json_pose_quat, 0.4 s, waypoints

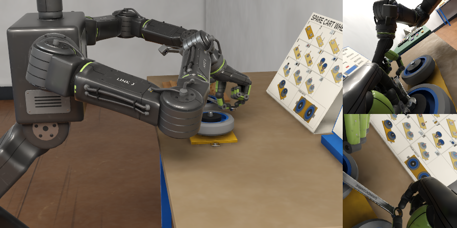R 497 -31 52, 9 -1 -100, 90 43 7, 6, tips 19 31 107, 19 60 109, 6 45 63, -10 43 56, -22 41 51. L 438 100 64, 8 -50 -86, -15 85 -50, 0, tips 21 -44 80, 18 -46 124, 6 -44 75, -10 -41 66, -22 -39 60. Base. Camera 209 -1454 508, 8 95 -31, 100 -9 -2
{"right": {"position": [0.497, -0.031, 0.052], "rotation": [0.040, 0.535, 0.844, 0.017], "gripper": 0.006, "thumb": [0.019, 0.031, 0.107], "index": [0.019, 0.060, 0.109], "middle": [0.006, 0.045, 0.063], "ring": [-0.010, 0.043, 0.056], "little": [-0.022, 0.041, 0.051]}, "left": {"position": [0.438, 0.100, 0.064], "rotation": [0.021, -0.083, 0.962, -0.261], "gripper": 0.000, "thumb": [0.021, -0.044, 0.080], "index": [0.018, -0.046, 0.124], "middle": [0.006, -0.044, 0.075], "ring": [-0.010, -0.041, 0.066], "little": [-0.022, -0.039, 0.060]}, "base": [0.000, 0.000, 0.000]}

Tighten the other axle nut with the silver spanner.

{"right": {"position": [0.497, -0.030, 0.037], "rotation": [-0.005, 0.534, 0.844, 0.045], "gripper": 0.000, "thumb": [0.018, 0.039, 0.104], "index": [0.021, 0.049, 0.101], "middle": [0.006, 0.044, 0.063], "ring": [-0.011, 0.043, 0.055]}, "left": {"position": [0.436, 0.101, 0.060], "rotation": [0.018, -0.084, 0.963, -0.254], "index": [0.020, -0.035, 0.119]}, "base": [0.001, 0.000, 0.000]}
